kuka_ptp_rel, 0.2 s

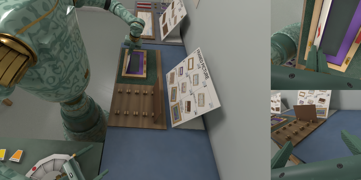R joints -39 33 26 96 -65 71 -130, 276 -386 139, 72 67 -18, 68 -73 1, 110. L joints 48 59 -64 111 -145 114 101, 348 300 144, -21 1 -98, 98 1 -21, 1. Torso joints 427. Base. Camera 412 -511 799, -1 60 -80, 100 7 4

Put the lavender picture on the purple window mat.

R: PTP_REL {A1 -0.05, A2 -0.02, A3 0.02, A4 0.07, A5 0.00, A6 -0.02, A7 0.00}
L: PTP_REL {A1 -0.24, A2 0.20, A3 0.15, A4 0.28, A5 0.06, A6 -0.17, A7 0.40}
L: GRIP(40.9)
